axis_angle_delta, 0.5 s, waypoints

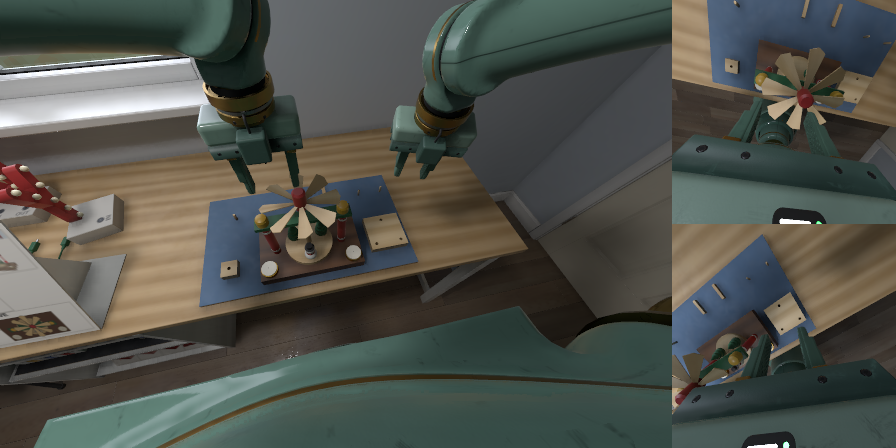R 421 -218 260, 16 -5 -99, -34 -94 -1, 38. L 410 34 299, 0 0 -100, 0 -100 0, 60. Base. Camera 148 -14 569, 51 -11 -85, -21 -98 0

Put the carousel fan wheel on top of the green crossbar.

right position: 0.0 0.0 0.0
left position: -1.9 6.9 1.9; rotation: 0.64 0.76 -0.02 0.4
base: 0.0 0.0 0.0
